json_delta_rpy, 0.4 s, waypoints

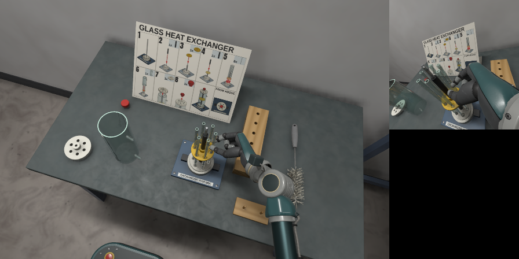R 536 -233 203, 0 86 -51, 100 0 -1, 0, tips 16 35 124, 16 56 125, 6 45 63, -10 43 56, -22 42 51. Base. Camera 205 -235 918, 45 9 -89, 28 -96 4

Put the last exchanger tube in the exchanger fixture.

{"arm": {"position": {"x": -0.5, "y": 0.1, "z": 0.0}, "rotation": {"roll": -0.1, "pitch": 0.1, "yaw": 0.0}, "grip": 0.08, "thumb": {"thumb_x": -0.1, "thumb_y": -5.4, "thumb_z": 0.1}, "index": {"index_x": -0.9, "index_y": 7.4, "index_z": 0.1}, "middle": {"middle_x": 0.0, "middle_y": 0.0, "middle_z": 2.0}, "ring": {"ring_x": -0.1, "ring_y": -0.6, "ring_z": 0.1}, "little": {"little_x": 0.0, "little_y": -1.0, "little_z": 1.0}}}
